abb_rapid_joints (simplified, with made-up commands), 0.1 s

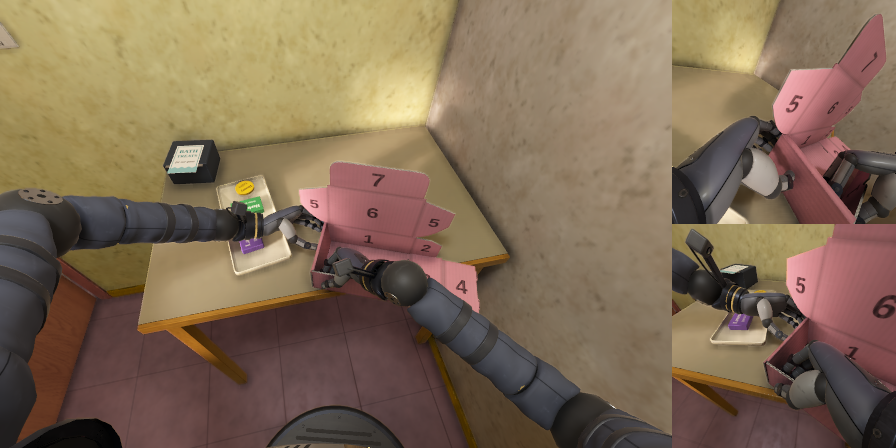R joints 17 23 -51 111 22 -56 59, 429 46 838, -14 55 -82, 98 17 -5, 0, tips 15 40 124, 21 55 124, 3 51 125, -12 47 120, -27 51 109. L joints 71 35 -123 69 32 41 108, 532 67 854, -36 -83 -42, -90 43 -8, 49, tips 11 -24 123, 21 -90 125, 4 -86 126, -12 -85 122, -27 -83 110. Torso joints 739. Base. Head 3 52. Camera 125 4 1442, 61 4 -79, 6 -100 0
T_ROB_R: MoveAbsJ [17.0,22.7,-50.6,110.5,22.0,-56.2,59.0], v10, fine, tool0;
T_ROB_R: g_MoveTo 0.0;
T_ROB_R: Set_thumb [15.1,40.4,123.9];
T_ROB_R: Set_index [20.9,54.6,124.4];
T_ROB_R: Set_middle [2.9,50.6,124.6];
T_ROB_R: Set_ring [-11.8,46.6,120.2];
T_ROB_R: Set_little [-27.2,51.4,109.5];
T_ROB_L: MoveAbsJ [70.9,34.8,-122.6,68.8,32.2,41.5,108.4], v10, fine, tool0;
T_ROB_L: g_MoveTo 48.7;
T_ROB_L: Set_thumb [10.6,-24.4,122.6];
T_ROB_L: Set_index [21.2,-89.7,125.4];
T_ROB_L: Set_middle [4.0,-86.4,125.7];
T_ROB_L: Set_ring [-12.1,-85.2,122.0];
T_ROB_L: Set_little [-27.1,-83.2,109.5];
Set_torso [738.5];
Set_base [0.0,0.0,0.0];
Set_head [3.5,52.5];

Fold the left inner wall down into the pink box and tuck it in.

T_ROB_R: MoveAbsJ [16.4,22.2,-50.6,110.6,18.8,-55.1,59.3], v30, fine, tool0;
T_ROB_R: g_MoveTo 0.5;
T_ROB_R: Set_thumb [15.1,39.4,123.9];
T_ROB_R: Set_index [19.9,54.6,124.4];
T_ROB_R: Set_middle [2.9,51.6,124.6];
T_ROB_R: Set_ring [-11.8,47.6,120.2];
T_ROB_L: MoveAbsJ [70.4,35.1,-122.2,69.8,32.5,40.8,107.7], v50, fine, tool0;
T_ROB_L: g_MoveTo 53.4;
T_ROB_L: Set_thumb [14.6,-16.4,123.6];
T_ROB_L: Set_index [21.2,-88.2,125.5];
T_ROB_L: Set_middle [4.0,-82.1,124.5];
T_ROB_L: Set_ring [-12.2,-85.6,122.0];
T_ROB_L: Set_little [-27.3,-84.1,109.2];
